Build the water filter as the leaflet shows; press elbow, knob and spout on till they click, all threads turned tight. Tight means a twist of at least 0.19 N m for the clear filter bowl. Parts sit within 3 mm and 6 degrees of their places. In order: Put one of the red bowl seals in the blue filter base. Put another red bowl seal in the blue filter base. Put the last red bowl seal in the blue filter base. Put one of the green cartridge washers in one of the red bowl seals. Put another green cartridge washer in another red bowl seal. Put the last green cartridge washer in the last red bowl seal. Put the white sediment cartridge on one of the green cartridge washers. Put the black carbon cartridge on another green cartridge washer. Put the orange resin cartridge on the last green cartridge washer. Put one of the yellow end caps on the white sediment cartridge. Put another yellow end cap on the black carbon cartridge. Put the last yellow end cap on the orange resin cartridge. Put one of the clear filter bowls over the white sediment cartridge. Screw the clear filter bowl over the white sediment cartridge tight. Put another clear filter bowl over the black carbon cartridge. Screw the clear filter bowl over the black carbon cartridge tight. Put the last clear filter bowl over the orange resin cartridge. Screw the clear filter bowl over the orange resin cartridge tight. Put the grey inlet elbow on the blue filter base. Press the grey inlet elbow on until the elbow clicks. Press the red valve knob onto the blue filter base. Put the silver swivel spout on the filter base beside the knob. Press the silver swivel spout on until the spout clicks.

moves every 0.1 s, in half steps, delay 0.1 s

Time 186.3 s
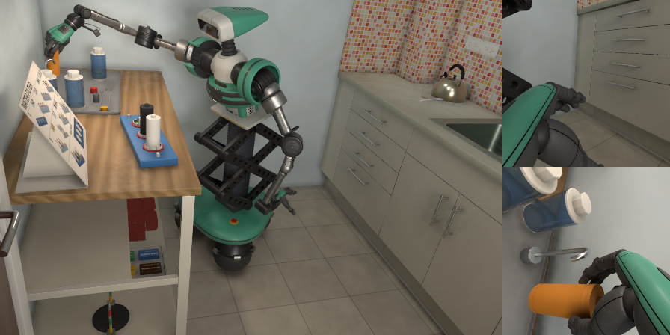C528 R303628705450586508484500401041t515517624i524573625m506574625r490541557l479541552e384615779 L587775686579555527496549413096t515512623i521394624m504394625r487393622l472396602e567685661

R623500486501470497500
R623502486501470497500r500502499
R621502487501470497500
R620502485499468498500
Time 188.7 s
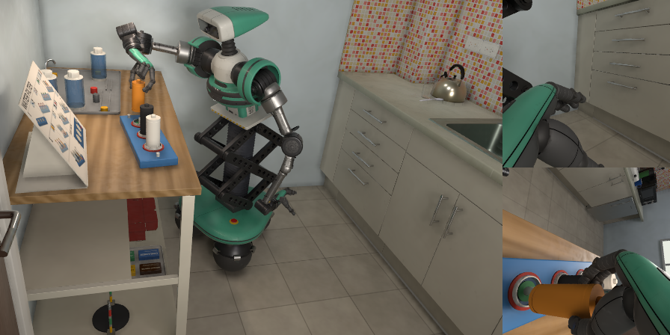C528 R408630630484587453595501470041t515518624i524573625m506574625r490543556l478542551e387613735 L587775686579555527496549413096t515512623i521394624m504394625r487393622l472396602e567685661

hold
hold
R500498500498500501500
hold
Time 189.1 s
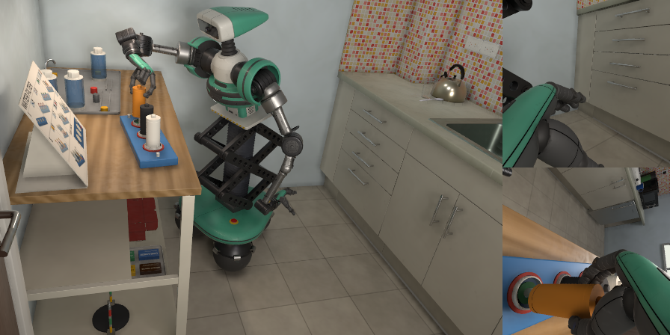C528 R409634629485587453596501471041t515518624i524573625m506574625r490543556l478542551e387615734 L587775686579555527496548413096t515512623i521394624m504394625r487393622l472396602e567685661

hold
R504500503503500498500
R509504504505500497500t500522495
R510512501
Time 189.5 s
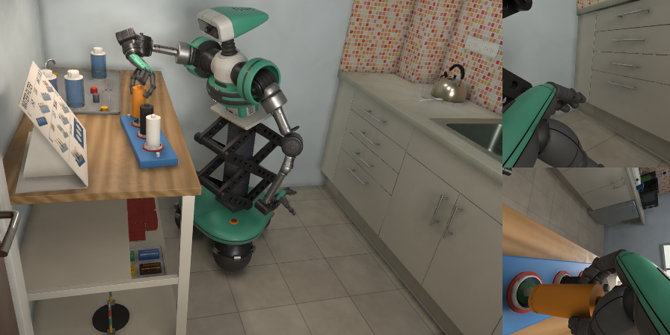C528 R409634629485587453596501472041t515518624i524573625m506574625r490543556l478542551e387615734 L587775686579555527496549413096t515512623i521394624m504394625r487393622l472396602e567685661

R505520502502500499500
R503524501
R501526502
R500524500
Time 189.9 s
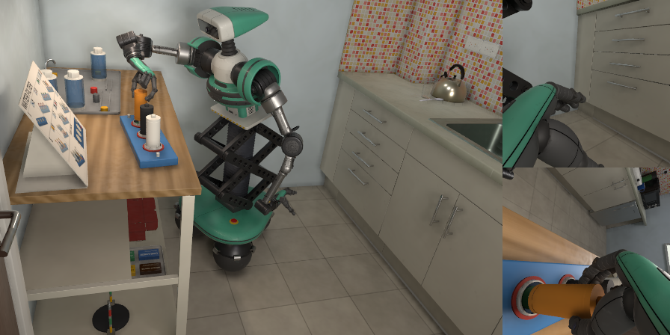C528 R410638629486588455596500472041t515518624i524573625m506574625r490543556l478542551e387617733 L587775686579555527496549413096t515512623i521394624m504394625r487393622l472396602e567685661

R500522500
R500514500
R501506502
hold
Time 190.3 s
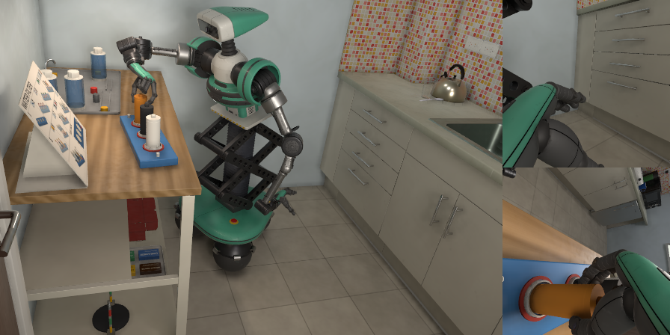C528 R410642629486588454596500472041t515518624i524573625m506574625r490543556l478542551e386619734 L587775686579555527496549413096t515512623i521394624m504394625r487393622l472396602e567685661

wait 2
R500500500
R498500501t501516497i499492498m500492498
Rt500506500i500497500m500497500
Rt500499500i500501500m500501500
R501498502t500499500i500501500
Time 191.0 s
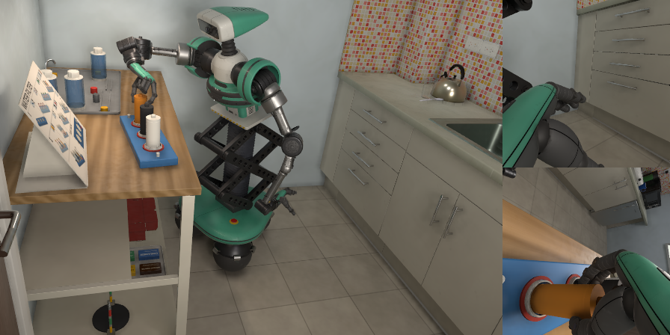C528 R410642629486588454596500472042t514517624i524573625m506574625r490543556l478542551e386619734 L587775686579555527496549413096t515512623i521394624m504394625r487393622l472396602e567685661

Rt500499500i500502500m500502500
Rt500498500i500503500m500502500
Rt500495500i500507500m500506500r500499501l500499501
Rm500506500r500499502
R500500500t501498500r500498506l500499504
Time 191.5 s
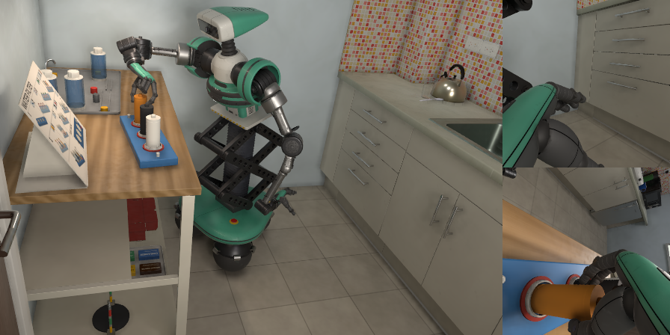C528 R410642630486588454596500472049t514513624i524578625m506578625r490543556l478542551e386619734 L587775686579555527496549413096t515512623i521394624m504394625r487393622l472396602e567685661

Rr500499504l501499504
R500496500r500497504l501499506
R500474500r500498504e503484498
R500452500l500499504e506472494
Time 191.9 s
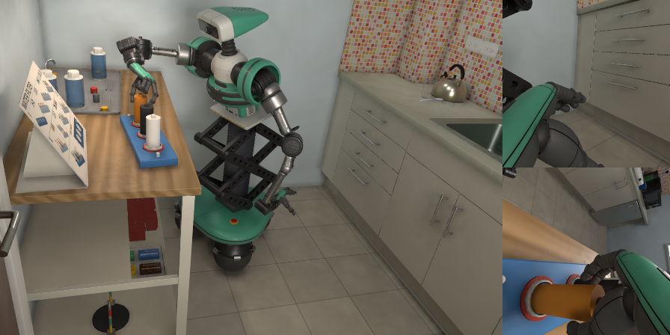C528 R410642630486588454596500472056t515511624i524582625m506582625r490541561l478540555e386619734 L587775686579555527496549413096t515512623i521394624m504394625r487393622l472396602e567685661

R500438500l500500502e508468491
R500442500r500501501e508474491
R500460500r500501501
Rr500501501
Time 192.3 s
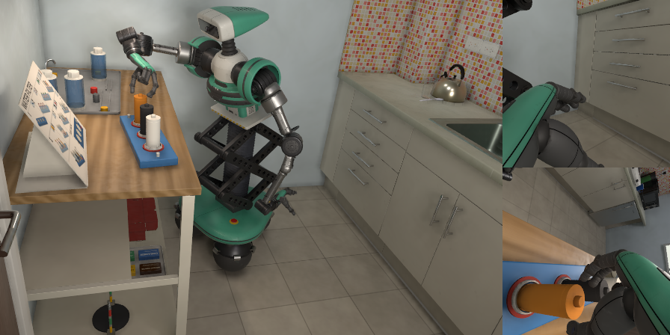C528 R410632629486588454596500472055t515511624i524582625m506582625r490539565l478539559e388614733 L587775686579555527496548413096t515512623i521394624m504394625r487393622l472396602e567685661

hold
Rr500500501
hold
Rt500499500i499502500m500499500
Rt500494501i498508501m499488495
Rt500486501i495516501m499470480
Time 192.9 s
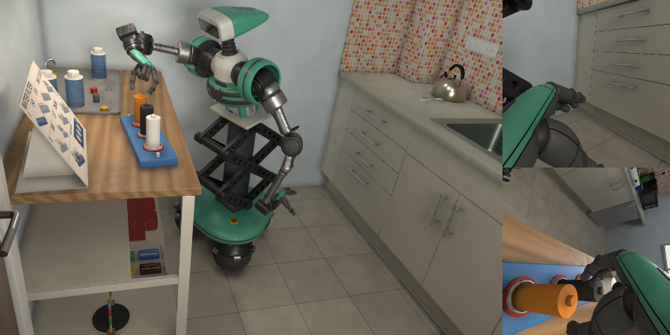C528 R410630629486588454596500472056t515511624i524583625m506582625r490540566l478539559e388613732 L587775686579555527496549413096t515512623i521394624m504394625r487393622l472396602e567685661

Rt500481499i494519499m500465462
Rt500483498i493515497m501475460
Rm501490473
hold
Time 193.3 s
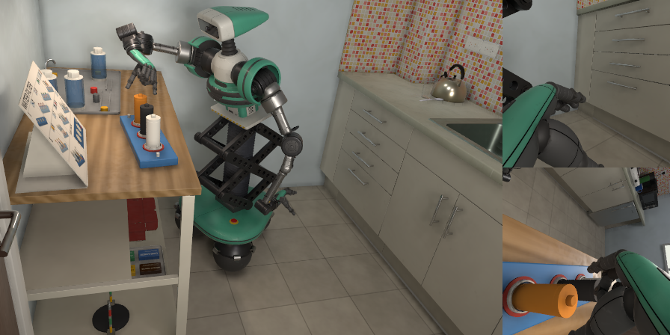C528 R410630629486588454596500472068t515490624i517604624m506544584r490540566l478539559e388613732 L587775686579555527496549413096t515512623i521394624m504394625r487393622l472396602e567685661

Rm500499494
Rm500500496
R499490503501504497500t500509501i500495501
R497472504504510495500t500515501i500489501
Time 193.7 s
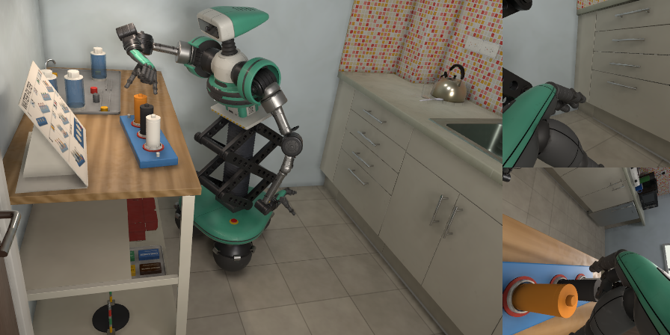C528 R410630629486588454596500472071t515488623i515606624m506543575r490540566l478539559e388613732 L587775686579555527496549413096t515512623i521394624m504394625r487393622l472396602e567685661

R479464516508516493500t500515501i500489501
R456468536511522491500t500512500i500488500
R431480557512528489500t500512500i500486500e483488555
R421490568512530489500t500514500i500486500
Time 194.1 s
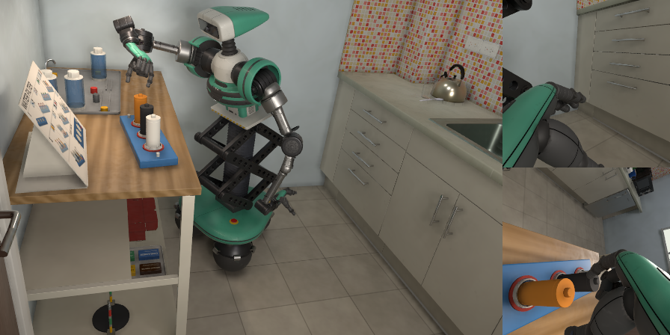C528 R406625633486591460593498462048t515504624i515593625m506543575r490540566l478539559e387610735 L587775686579555527496549413096t515512623i521394624m504394625r487393622l472396602e567685661

R416496570512528489500t500512500i500487500
R418500570515526489500t500502500i500497500m500500499
R418500570515528489500t501507499i501492499m500500497r500501498l500500499e490500556
R418498570515528489500t500501500i500497500m500500499r500501500l500499500e494498554
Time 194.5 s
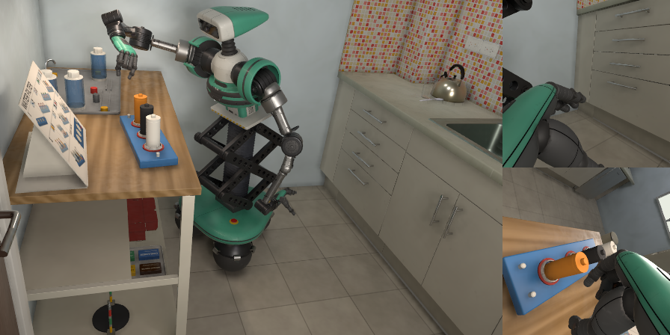C528 R388624649487595472582494443028t515517624i515578625m506543574r490540566l478539559e384610747 L587775686579555527496549413096t515512623i521394624m504394625r487393622l472396602e567685661

R419502569513528490500t500503500i500496500m500500501e495498549
R421510568514530488500t500505500i500495500m500500501r500499500l501500500e495506544
R429526558514530488500t500501500i499500500r500499500l501500500e497510543
R440550548515530487500t500506499i500495499e496516534
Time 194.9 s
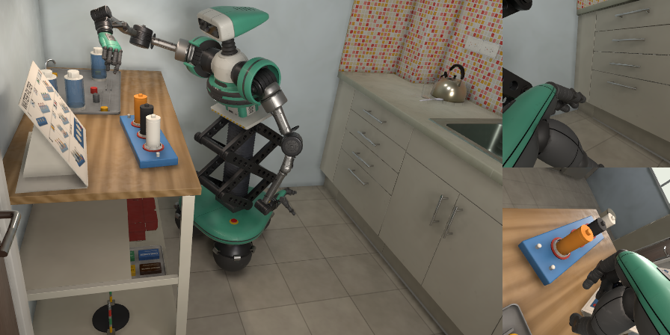C528 R372625663490598483568494427020t515522624i516572625m506543574r490540566l479539559e383610757 L587775686579555527496548413096t515512623i521394624m504394625r487393622l472396602e567685661

R458572531515530489500t500498500i500502500
R478592517515530489500
R492606507513528490500
R496608500511526491500e496530518
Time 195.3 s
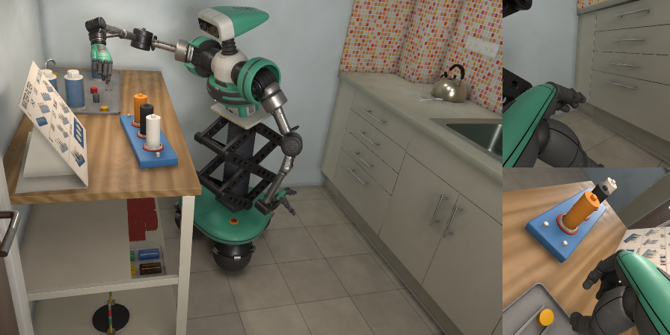C528 R365641669496600495551497414021t515522624i516573625m506543574r490540566l479539559e382615764 L587775686579555527496548413096t515512623i521394624m504394625r487393622l472396602e566685661

R499596498509520492500
R502576499
R502546499
hold
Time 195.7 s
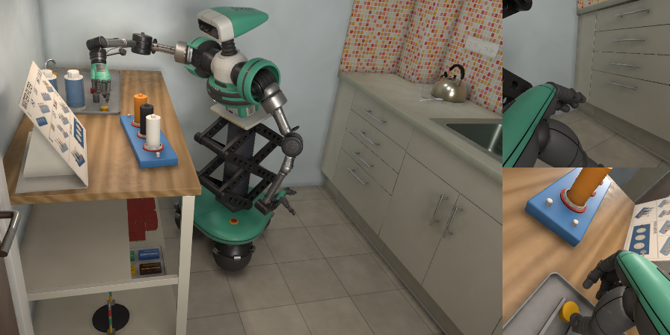C528 R365658669500600500540500409022t515521624i516573625m506543574r490540566l479539559e381621766 L587775686579555527496549413096t515512623i521394624m504394625r487393622l472396602e567685661

R500504500500502500500
hold
R500500500500500500500
hold
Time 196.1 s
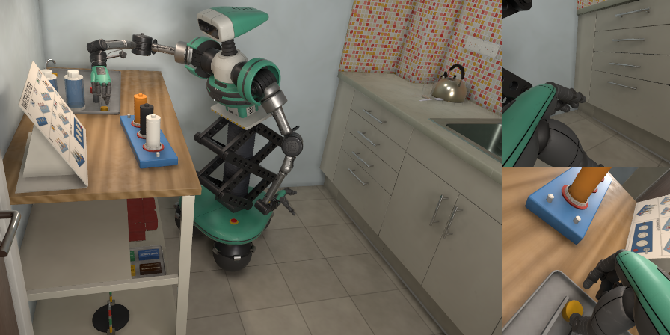C528 R365660669500600500540500408022t515521624i516573625m506543574r490540566l479539559e381622767 L587775686579555527496549413096t515512623i521394624m504394625r487393622l472396602e567685661

hold
R492508502
R486520503t500503500i500499500
R487536505t500505500i500497500
R495544503498500501500
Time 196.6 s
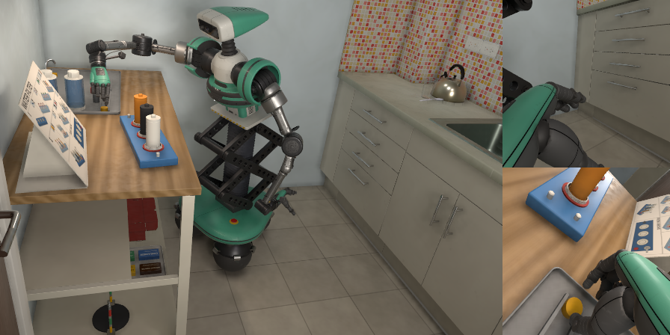C528 R364661670500600500540500408022t515521624i516573625m506543574r490540566l479539559e381623766 L587775686579555527496549413096t515512623i521394624m504394625r487393622l472396602e567685661

R498534501t500504500i500497500
Rt500503500i500497500
Rt499503500i499497500
Rt499504500
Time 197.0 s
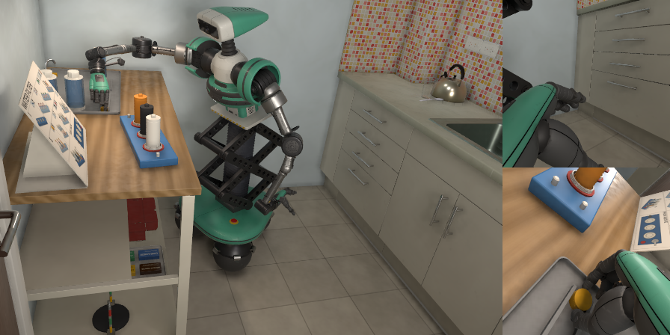C528 R363668670500600500540500408015t515526624i516570625m506543574r490540566l479539559e381625767 L587775686579555527496549413096t515512623i521394624m504394625r487393622l472396602e567685661

Rt500502500i500499500
Rt501506498i501494499m500500498r500501498l500501499
Rt501510497i501490498m500500497r500500497l500500497
Rm500500497
Rt501510498i501489498m500500497r500500497l501500497
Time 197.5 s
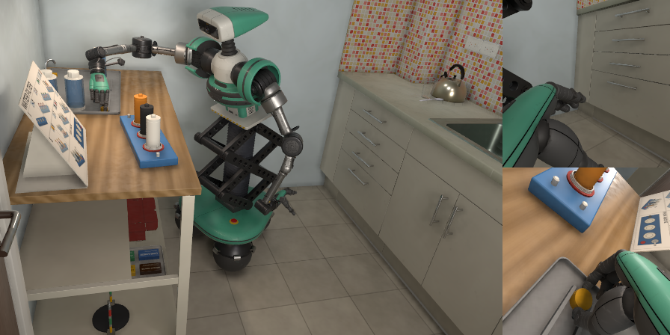C528 R363668670500600499540500408012t515529624i515569625m506543572r490540564l479539557e381625767 L587775686579555527496549413096t515512623i521394624m504394625r487393622l472396602e567685661

R503488498m500500497r500500497
R506466494m500500497l501501498e501482497
R518440483500502500500m500500497r500500497l500500498e500470488
R532418468
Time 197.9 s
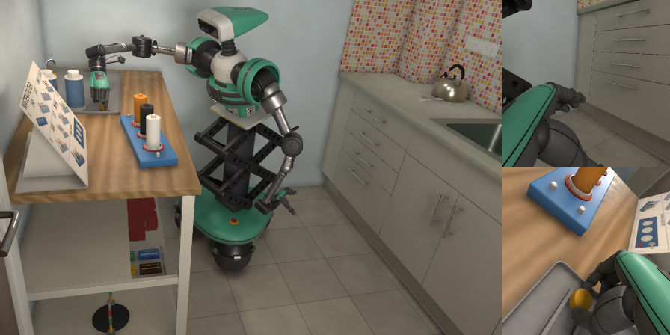C528 R364664669500600499540499408012t515529624i515568625m506543568r490540561l479540555e381624767 L586775686579555527496549413096t515512623i521394624m504394625r487393622l472396602e567685661

R544406457500504500500m500500497r500501497l500500498
R549402452500504500500
R550404451500504500500
R553408447500504500500m500501498r499501499l500501499e511450450
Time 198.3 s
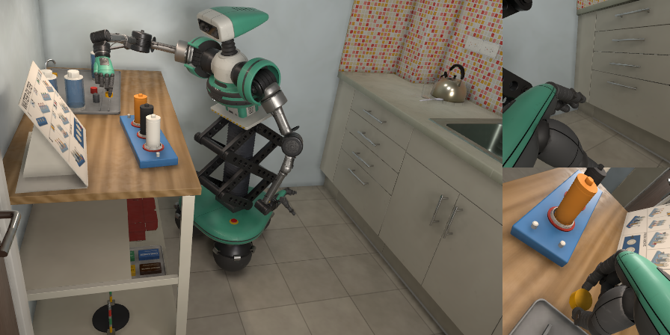C528 R372646661500600500538500407012t515529624i515568625m506543565r491541558l479540552e381617761 L587775686579555527496549413096t515512623i521394624m504394625r487393622l472396602e567685661

R557414443500504500500
R564422439500506500500
R570438433500506500500m500501499r500501499l500501499
R573448426500506500500
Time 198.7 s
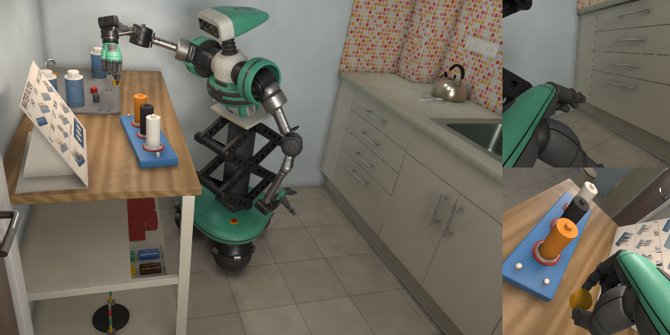C528 R384629649500600500534500406013t515529624i515568625m506544563r490541557l478541552e384608750 L587775686579555527496549413096t515512623i521394624m504394625r487393622l472396602e566685661

R578464422500506500500e530464430
R583476419498508501500e535468432
R586488420498508501500e538474433
R585496418498508501500e542484428
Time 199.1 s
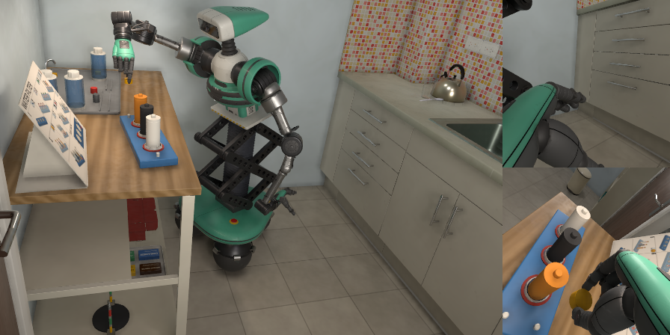C528 R399622633500600500530500405013t515529624i515568625m506545562r490542556l478541551e390601735 L587775686579555527496549413096t515512623i521394624m504394625r487393622l472396602e567685661

R583498419498508501500e548484427
R585502418499506498500e556488425
R576500427499506498500
R559500442498506501500
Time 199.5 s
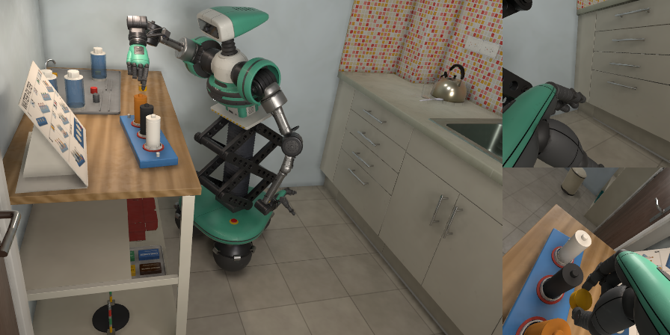C528 R416622616500600501525500403013t515529624i515568625m506545562r490542556l478541551e400598720 L587775686579555527496549413096t515512623i521394624m504394625r487393622l472396602e567685661

R537500463
R516500484
hold
hold
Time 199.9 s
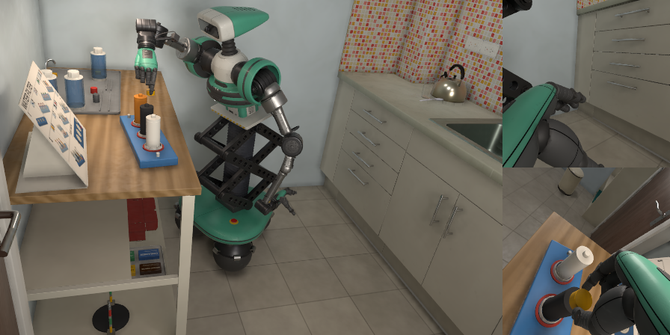C528 R423622610499600500523500403013t515529624i515568625m506545562r490542556l478541551e407597712 L587775686579555527496549413096t515512623i521394624m504394625r487393622l472396602e567685661

hold
B501501500
B504508500
B511521500
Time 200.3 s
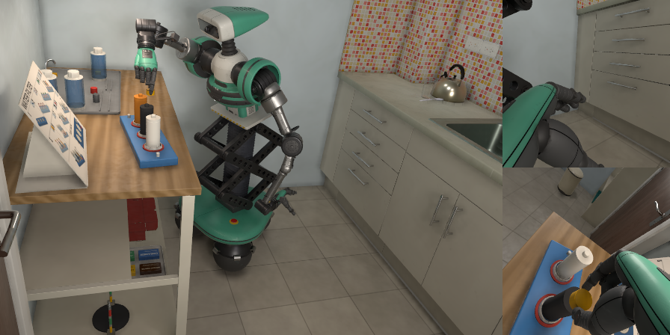C528 R422622610500600500523500403013t515529624i515568625m506545562r490542556l478541551e407597712 L587775686579555527496548413096t515512623i521394624m504394625r487393622l472396602e567685661

B519536500
B525546501
B527548501
B524543501
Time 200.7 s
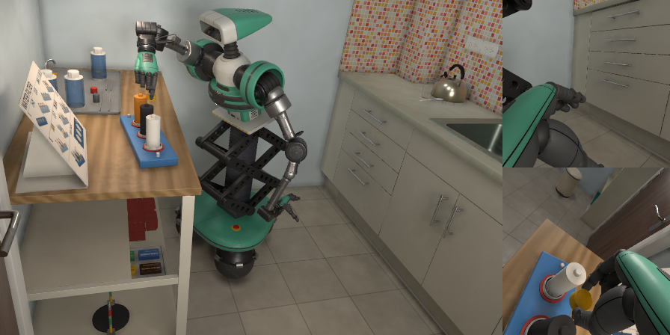C528 R426623593500600500523500403013t515529624i515568625m506545562r490542556l478541551e410597699 L590775670579555527496549413096t515512623i521394624m504394625r487393622l472396602e570685648

B518532500
B509518500
hold
hold
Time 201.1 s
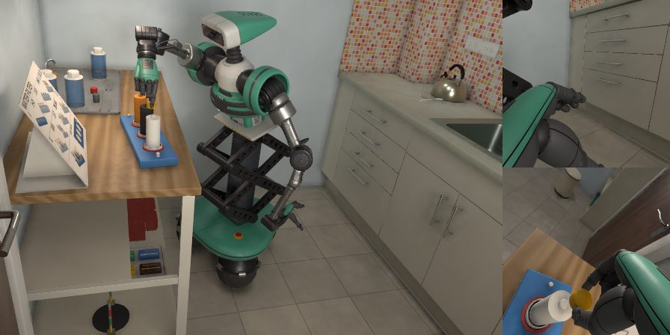C528 R429623579499600500523500403013t515529624i515568625m506545562r490542556l478541551e414597683 L593775657579554527496549413096t515512623i521394624m504394625r487393622l472396602e573685632

hold
hold
hold
hold
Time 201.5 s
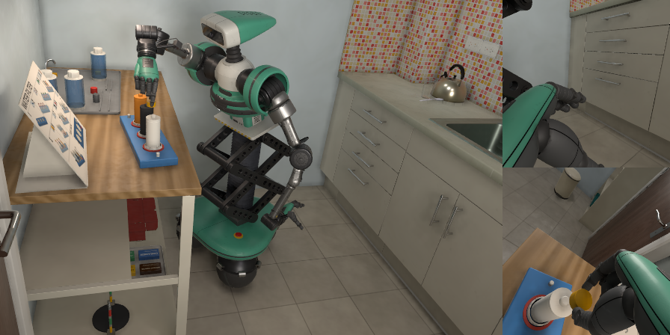C528 R429622581500600500523500403013t515529624i515568625m506545562r490542556l478541551e413597684 L593775658579555527496549413096t515512623i521394624m504394625r487393622l472396602e573685633

hold
hold
hold
Rt500510498i502489497r500501500
R502506499
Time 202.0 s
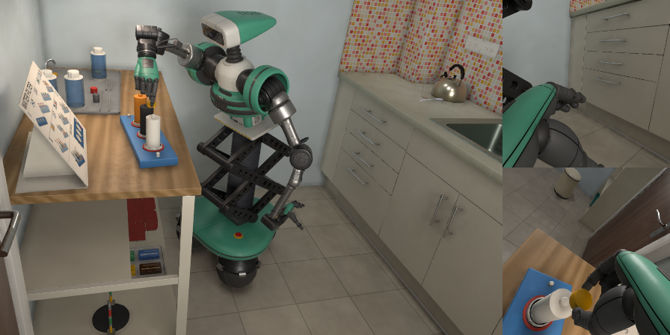C528 R429622581500600500523500403013t515529624i515568625m506545562r490542556l478541551e414597683 L593775657579555527496549413096t515512623i521394624m504394625r487393622l472396602e573685632

R508526498
R511540496
R509530495499500498500
hold
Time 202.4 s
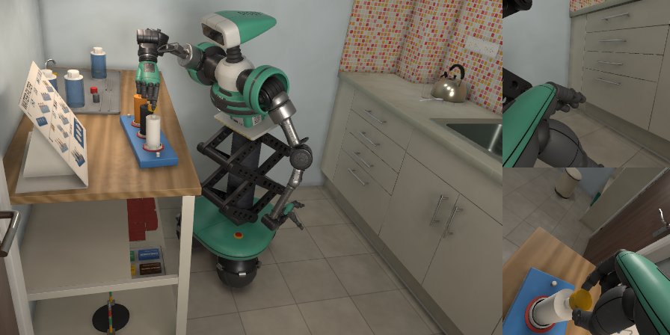C528 R430627580499600500523500403013t514528625i516568625m506545562r490543556l478541551e413599683 L593775657579555527496549413096t515512623i521394624m504394625r487393622l472396602e573685632

hold
R501498502
hold
R502504503498500505500
R507510508496498514500
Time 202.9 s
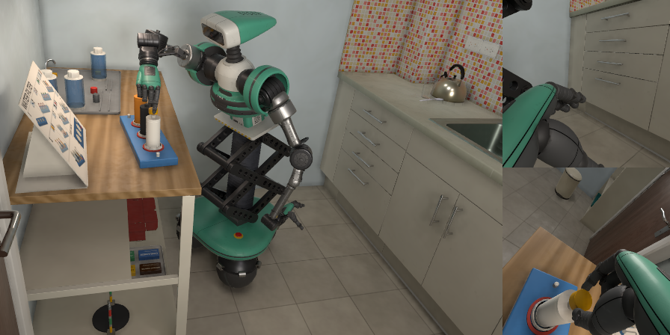C528 R431628580500600499523499403013t514528625i516568625m506545562r490543556l478541551e412600683 L593775657579555527496549413096t515512623i521394624m504394625r487393622l472396602e573685632

R507518508496498514500
R503526505t502511497i501491498
R501524502
hold
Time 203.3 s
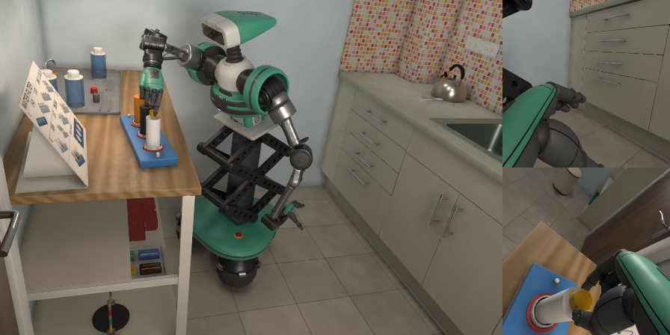C528 R431631581493600497524499403013t514528625i516568625m506545562r490543556l478541551e411599685 L593775657579555527496548413096t515512623i521394624m504394625r487393622l472396602e573685632

hold
R500502500
R500500500t501508498i500492498
Rt500503499i500497499
R500500500t500499500i500501500
Rt500499500i501501500
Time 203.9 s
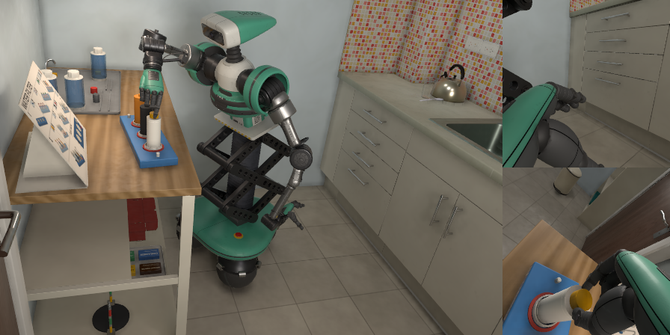C528 R431633581493600497524499403013t514528624i515568625m506545562r490543556l478541551e410600685 L593775657579555527496549413096t515512623i521394624m504394625r487393622l472396602e573685632

Rt500498500i500502500
Rt500498500i500502500
Rt500494500i500505500m500499502r500499501l500499501
Rt501494500i500504500m500499506r500498504l501498503
Ri500501500r500499503l501498505
Rm500500506r500499507
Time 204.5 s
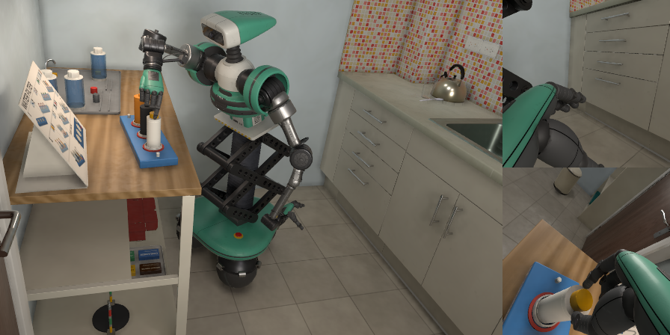C528 R431633581493600498524499403022t514522624i516574625m506544565r490542558l478540552e410600685 L593775657579555527496549413096t515512623i521394624m504394625r487393622l472396602e573685632

R500496500t500498500i499501500m500500506
R500478500500502500500t500498500l500500502
R499456503500506500500m500500503r500500502e511478503
R495442512499518498500m500500502r500500502l500500502e511460515
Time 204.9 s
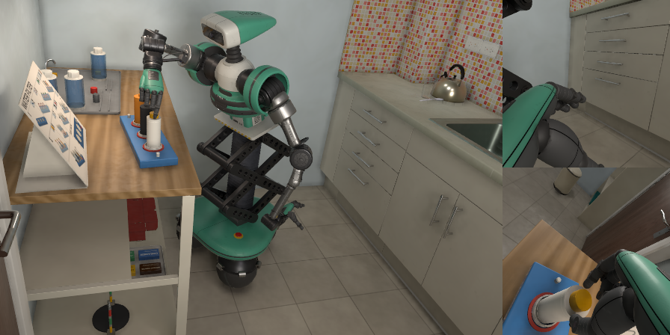C528 R431632581493600498524499403025t515519624i515575625m506544572r490541564l479539556e411599685 L593775657579555527496549413096t515512623i521394624m504394625r487393622l472396602e573685632

R490446526498530497500
R474466556497538495500l500500502
R458484581497540495500
R451496596496540493500
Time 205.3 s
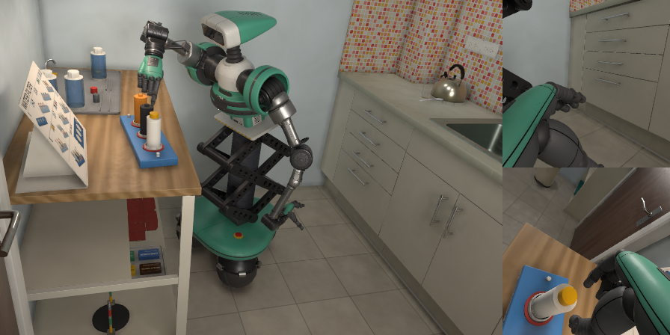C528 R429622586495600497506498400026t515519624i515575625m506544574r490541566l478539558e410592691 L593775657579555527496549413096t515512623i521394624m504394625r487393622l472396602e573685632

R451498601497540495500e461476602
R452498598499540494500e471480599
R447498594499540494500e479486592
R441500586499540494500e482496586
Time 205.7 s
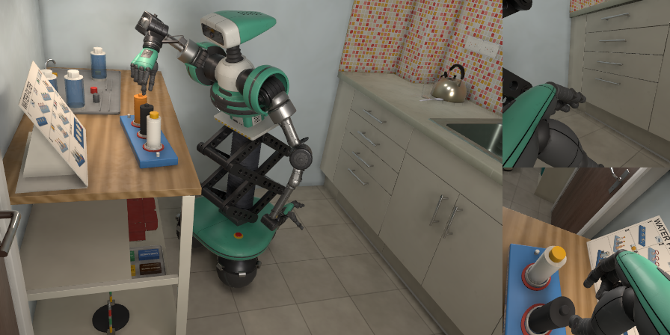C528 R420621606498600495478495403026t515518624i515575625m506544574r490541566l478539559e402587711 L593775657579555527496548413096t515512623i521394624m504394625r487393622l472396602e573685632

R433498581500540496500
R430498572500540496500
R427498566499540494500
R422498558497540495500e495506553
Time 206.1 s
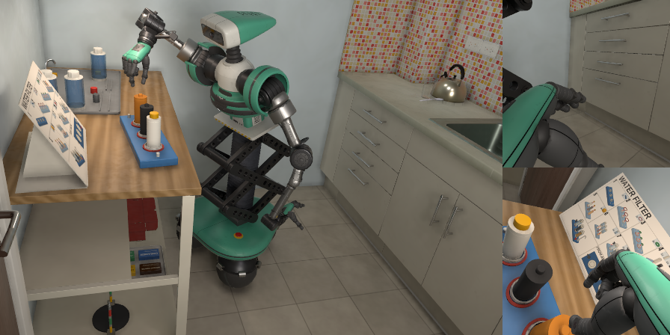C528 R408621622501600494452495413026t515518624i515575625m506544574r490541566l478539559e398587728 L593775657579555527496548413096t515512623i521394624m504394625r487393622l472396602e573685632

R417500552498540497500e498504545
R413500545500540496500e498506533
R410498539499540494500e498508524
R405500535497540495500
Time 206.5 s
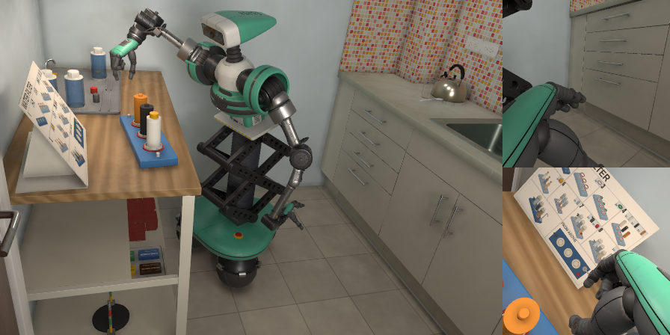C528 R392621633503600492429496429026t515518624i515575625m506544574r490541566l478539559e397589737 L593775657579555527496548413096t515512623i521394624m504394625r487393622l472396602e573685632

R405498535498540497500
R403500536498540497500
R409498533497538495500
R422500528498532497500e501498502
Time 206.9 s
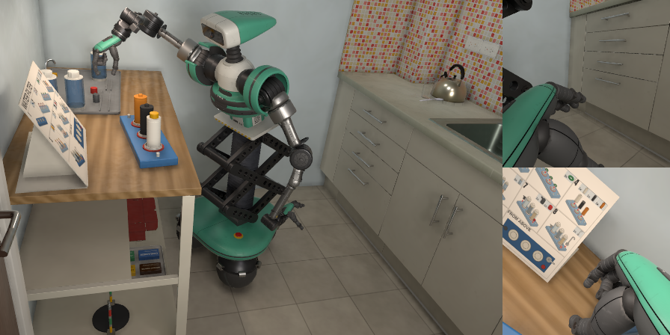C528 R373621640504599489412498452026t515518624i515575625m506544574r490541566l478539559e396591741 L593775657579555527496549413096t515512623i521394624m504394625r487393622l472396602e573685632

R443500521499524498500e502496499
R472498511500514500500
R491498505
R500498500
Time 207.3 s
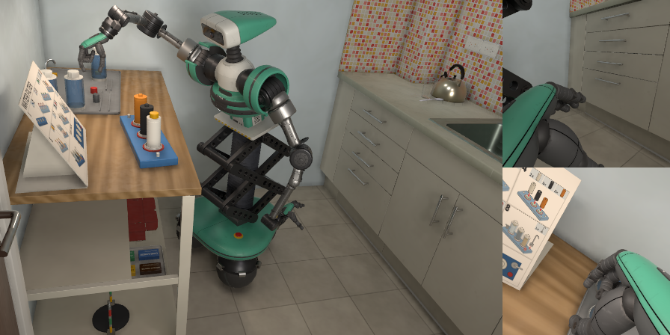C528 R361621645504599487405500468026t515518624i515575625m506544574r490541566l478539559e396592741 L593775657579555527496549413096t515512623i521394624m504394625r487393622l472396602e573685632

hold
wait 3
B498496500
B494488500
B489478500
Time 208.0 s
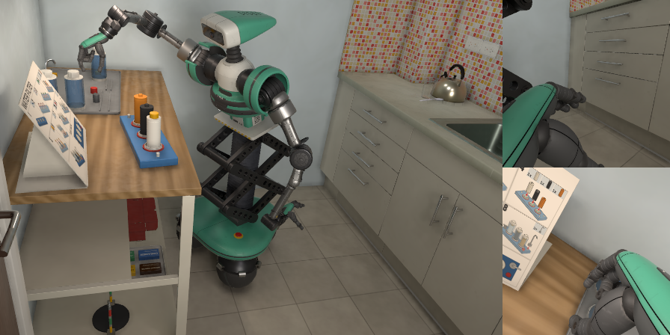C528 R361621645504599488405500468026t515518624i515575625m506544574r490541566l478539559e396592741 L593775658579555527496549413096t515512623i521394624m504394625r487393622l472396602e573685633

B485469500
B482461500
B479456501
B477452501
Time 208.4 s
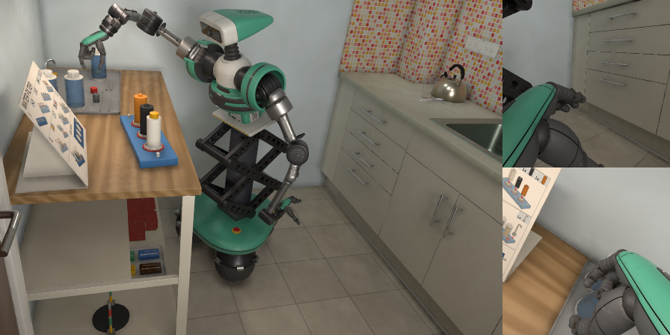C528 R358621657504599488405500468026t515518624i515575625m506544574r490541566l478539559e393591753 L590775670579555527496549413096t515512623i521394624m504394625r487393622l472396602e570685645

B476450501
B476449500
B476450500
B478453500
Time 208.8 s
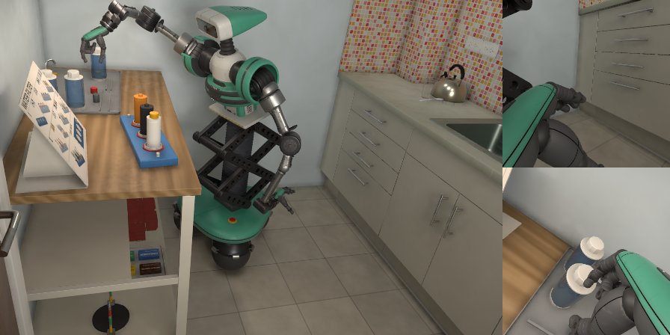C528 R352621678504599487405500468026t515518624i515575625m506544574r490541566l478539559e387591774 L584775691579555527497548413096t515512623i521394624m504394625r487393622l472396602e564685666

B480458501
B483464500
B486472500
B491481500
